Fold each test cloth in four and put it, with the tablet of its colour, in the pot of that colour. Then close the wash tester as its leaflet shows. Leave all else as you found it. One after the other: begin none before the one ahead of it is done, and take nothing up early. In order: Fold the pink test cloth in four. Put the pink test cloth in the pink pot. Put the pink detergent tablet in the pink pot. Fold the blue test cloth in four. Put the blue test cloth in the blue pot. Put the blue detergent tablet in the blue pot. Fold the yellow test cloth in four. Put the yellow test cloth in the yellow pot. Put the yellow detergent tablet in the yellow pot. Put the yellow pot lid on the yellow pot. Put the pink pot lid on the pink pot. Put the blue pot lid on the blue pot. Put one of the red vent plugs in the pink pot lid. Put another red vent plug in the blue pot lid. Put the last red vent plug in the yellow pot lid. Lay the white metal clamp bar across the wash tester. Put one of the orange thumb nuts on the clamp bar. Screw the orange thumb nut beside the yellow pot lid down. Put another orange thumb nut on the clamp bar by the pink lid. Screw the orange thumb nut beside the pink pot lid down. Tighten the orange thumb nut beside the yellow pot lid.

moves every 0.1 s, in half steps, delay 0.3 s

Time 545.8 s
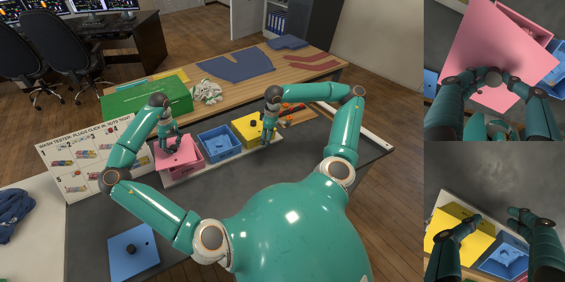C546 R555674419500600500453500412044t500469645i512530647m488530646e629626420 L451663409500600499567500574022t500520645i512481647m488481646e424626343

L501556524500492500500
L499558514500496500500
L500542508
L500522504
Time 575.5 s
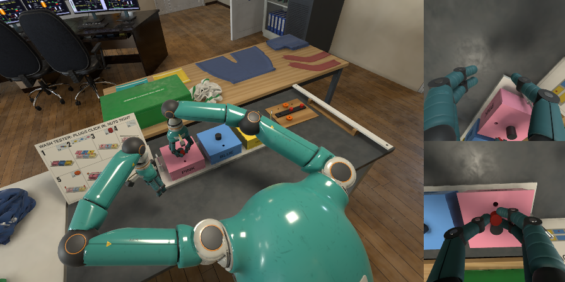C546 R457673407500600499409500458010t500486644i512512646m488514646e530630397 L431679367500600500423500564058t500538646i512463647m488462647e411631296

hold
R500502496
R502504494
R504510492
R506514490m500479490e513494515
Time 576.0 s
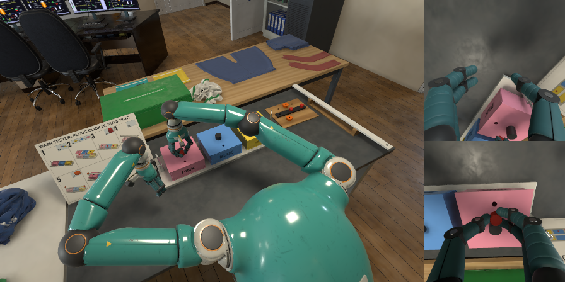C546 R457673407500600500409500458010t500486644i512512646m488514646e530630397 L431679367500600500423500564058t500538646i512463647m488462647e411631296

R504518490
R502516492
R502516496
R502510500t500517492i500486494m500483492
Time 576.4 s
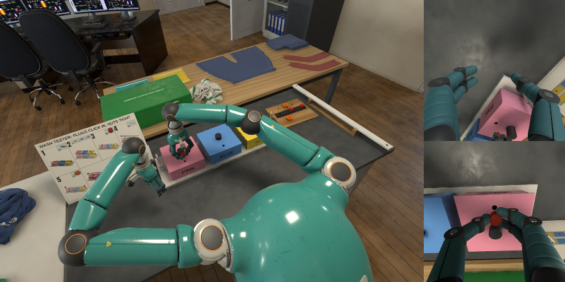C546 R458676405500600500409500458009t500486644i512512646m488514646e532629399 L431679367500600500423500564058t500538646i512463647m488462647e411631296

Rt500515494i500488495m500485493
hold
hold
R498504500
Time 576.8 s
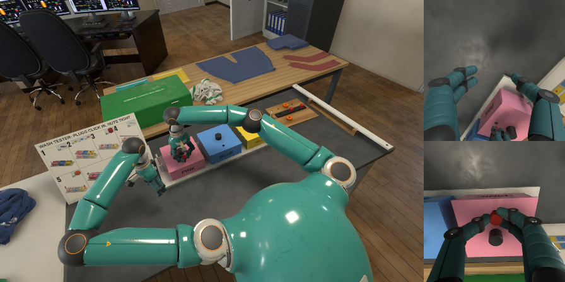C546 R459679404500600500409500458010t500486645i512512646m488514646e533630401 L431679367500600500423500564058t500538646i512463647m488462647e411631296

R500508500
R500510500
R500508500
R500508498
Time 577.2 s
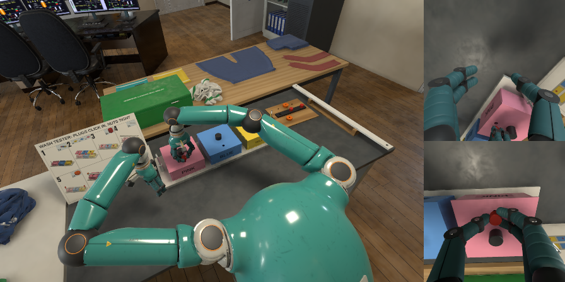C546 R458679404500600500409500458011t500485645i512512646m488514646e533631401 L431679367500600500423500564058t500538646i512463647m488462647e411631296

R500506500
R500506500
R500506500
R500506500
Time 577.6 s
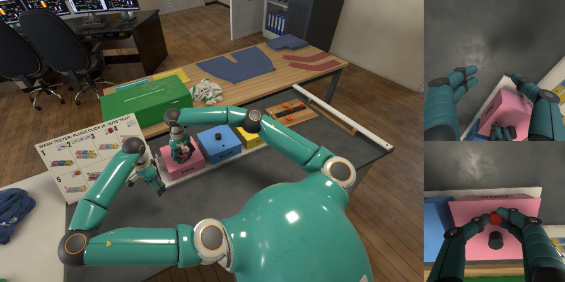C546 R459681404500600500409500457011t500485645i512512646m488514646e533631402 L431679367500600500423500564058t500538646i512463647m488462647e411631296

Rt500518492
Rt500517492m500486494
R500502500t500519491i500487494m500484493
Rt500522489i500485493m500482492
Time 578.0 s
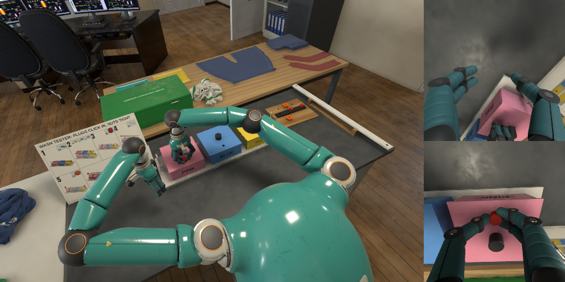C546 R459682404500600500409500458011t500485645i512512646m488514646e533632402 L431679367500600500423500564058t500538646i512463647m488462647e411631296

Rt500524488i500483492m500480491
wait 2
R500504498t500530482i500477489m500475487
R500508498t500531481i500476488m500473486
R500510498t500532481
R500512498t500531481
R500516498
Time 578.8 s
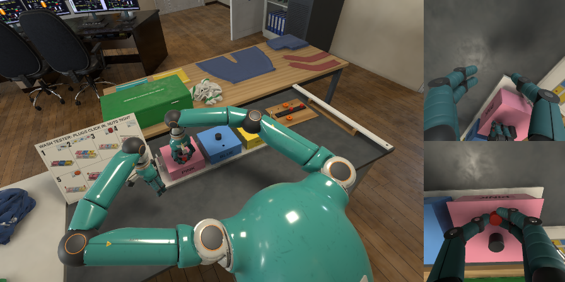C546 R459682404500600500409500458010t500486645i512511646m488514646e533632402 L431679367500600500423500564058t500538646i512463647m488462647e411631296

R498518498
hold
R500518498
hold
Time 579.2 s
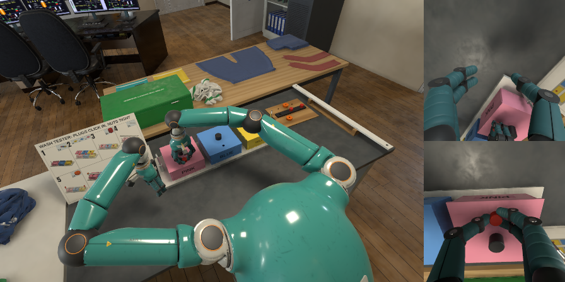C546 R459683404499600500409499458010t500486644i512511646m488514645e533632402 L431679367500600500423500564058t500538646i512463647m488462647e411631296

hold
hold
R498512498
R498508498500498498500
R498502498
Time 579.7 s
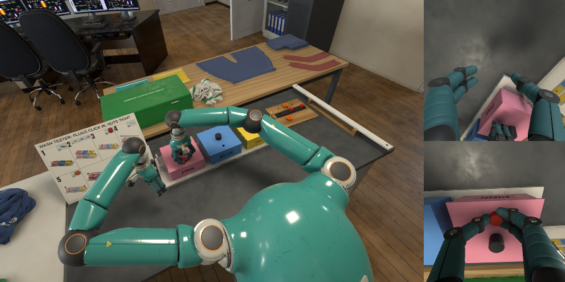C546 R459683404499600500409499458010t500486644i512511646m488514645e533632403 L431679367500600500423500564058t500538646i512463647m488462647e411631296

R500498498
R500496498
R500494498
R498494498
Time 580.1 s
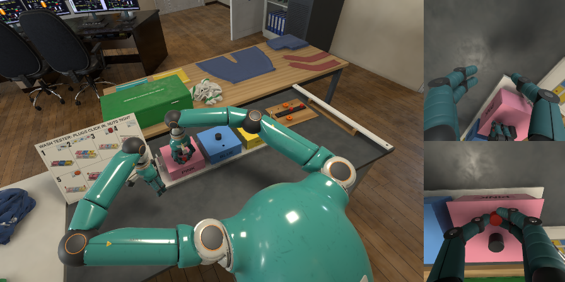C546 R459682404500600500410500457010t500486644i512511646m488514646e533632402 L431679367500600500423500564058t500538646i512463647m488462647e411631296

R498494500
Rt500526486i500479490m500476488
Rt500522490i500483493m500480491
Rt500522489i500483492
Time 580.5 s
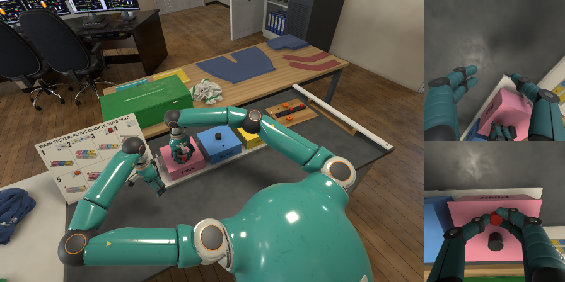C546 R458681404500600500410500457010t500486644i512512646m488514646e533632401 L431679367500600500423500564058t500538646i512463647m488462647e411631296

hold
hold
R500496500
R500490500
R500488500
